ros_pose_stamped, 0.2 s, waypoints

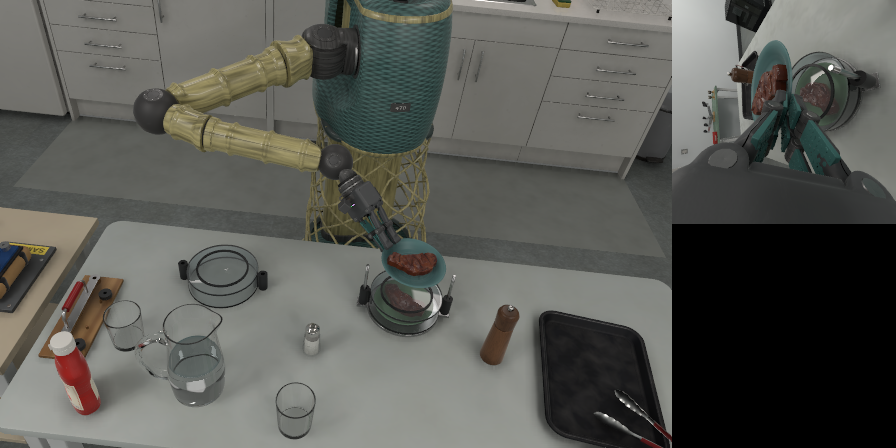R 671 -135 182, 66 50 -56, -45 -34 -83, 5. Base. Camera 1621 -478 1071, -74 17 -65, 16 99 7
pose: {position: {x: 0.6708, y: -0.1349, z: 0.1816}, orientation: {x: -0.791, y: 0.394, z: -0.209, w: 0.419}}
gripper: {position: 0.0051}
base: {forward: 0.0000, left: 0.0000, turn_left: 0.000}

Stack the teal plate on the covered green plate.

pose: {position: {x: 0.6721, y: -0.1372, z: 0.1161}, orientation: {x: -0.790, y: 0.394, z: -0.210, w: 0.421}}
gripper: {position: 0.0000}
base: {forward: -0.0001, left: 0.0000, turn_left: 0.000}
